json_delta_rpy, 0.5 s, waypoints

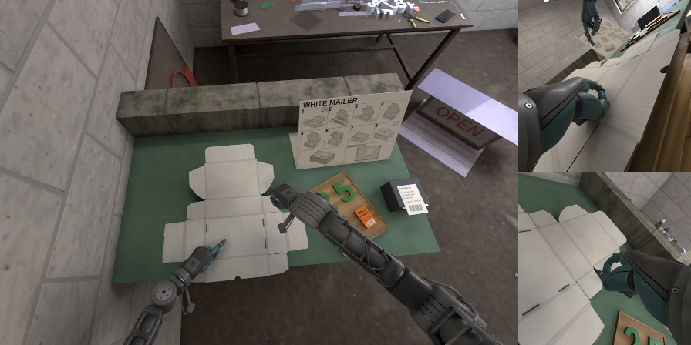R 417 -100 989, -9 -4 -99, 91 40 -10, 0, tips 33 78 94, 28 110 121, 6 40 64, -10 38 59. L 291 169 845, 28 -20 -94, -72 60 -35, 0, tips 33 -79 94, 29 -114 120, 6 -40 64, -10 -38 59. Base. Head -5 66. Camera 219 -5 1737, 41 -4 -91, -9 -100 0

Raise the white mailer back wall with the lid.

{"right": {"position": {"x": 122.1, "y": 22.1, "z": -18.3}, "rotation": {"roll": -2.4, "pitch": 3.9, "yaw": -16.9}, "index": {"index_x": -0.9, "index_y": 0.9, "index_z": 0.5}, "middle": {"middle_x": 0.0, "middle_y": 0.0, "middle_z": -0.1}, "ring": {"ring_x": 0.0, "ring_y": -0.5, "ring_z": 0.4}}, "left": {"position": {"x": -2.9, "y": 2.1, "z": -7.4}, "rotation": {"roll": 1.2, "pitch": 0.9, "yaw": 0.0}, "thumb": {"thumb_x": 0.3, "thumb_y": 2.2, "thumb_z": 2.2}, "index": {"index_x": -0.9, "index_y": 15.0, "index_z": 5.3}, "middle": {"middle_x": 0.1, "middle_y": -0.1, "middle_z": -0.2}, "ring": {"ring_x": 0.0, "ring_y": 0.0, "ring_z": -0.1}}, "base": {"forward": -0.1, "left": 0.0, "turn_left": 0.0}}
